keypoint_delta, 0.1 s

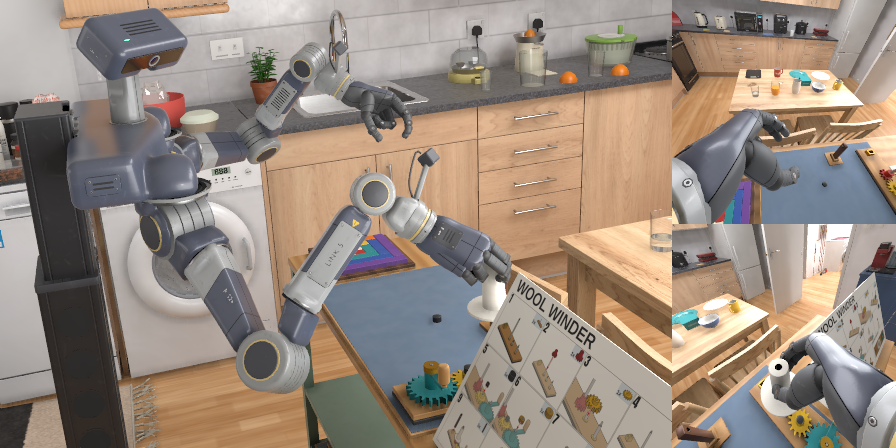R 212 543 1201, 49 76 44, 67 0 -74, 26, tips 14 26 124, 23 67 125, 6 66 125, -10 43 56, -22 42 51. L 87 424 1657, 28 76 -59, -91 0 -42, 50, tips 15 -15 124, 24 -79 125, 6 -80 125, -10 -40 66, -22 -39 59. Base. Camera 782, -3 35 94, 100 7 0

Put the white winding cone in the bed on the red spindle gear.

R503507503506502487487503509t502520494i499488496m500491497r500500500l500500500 L500500500504500502495500498t500500500r500500500l500500499 B500500500
